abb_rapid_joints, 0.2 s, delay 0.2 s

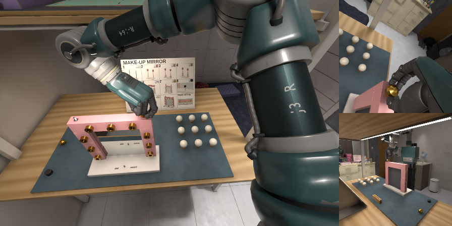R joints 130 9 -122 90 -48 108 1, 450 -35 290, 0 0 -100, -47 -88 0, 18, tips 13 30 124, 24 64 125, 6 62 125, -10 42 56, -22 42 51. Torso joints 649. Base. Head -17 45. Camera 131 -24 593, 68 -21 -71, -29 -96 0
MoveAbsJ [129.6,8.9,-122.0,90.1,-48.1,108.1,0.6], vmax, fine, tool0;
g_MoveTo 17.5;
Set_thumb [13.4,30.3,124.0];
Set_index [23.6,63.7,125.3];
Set_middle [5.9,62.0,125.0];
Set_ring [-10.3,41.7,56.4];
Set_little [-21.8,41.7,51.3];
Set_torso [649.3];
Set_base [0.0,0.0,0.0];
Set_head [-17.2,44.7];

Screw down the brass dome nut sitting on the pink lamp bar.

MoveAbsJ [130.1,9.3,-120.9,91.1,-50.6,108.7,-3.3], vmax, fine, tool0;
g_MoveTo 19.2;
Set_thumb [13.3,29.4,123.7];
Set_index [23.7,64.6,125.2];
Set_middle [6.0,63.0,125.0];
Set_ring [-10.0,41.6,56.2];
Set_little [-21.4,41.7,51.1];
Set_base [0.1,-0.1,0.0];
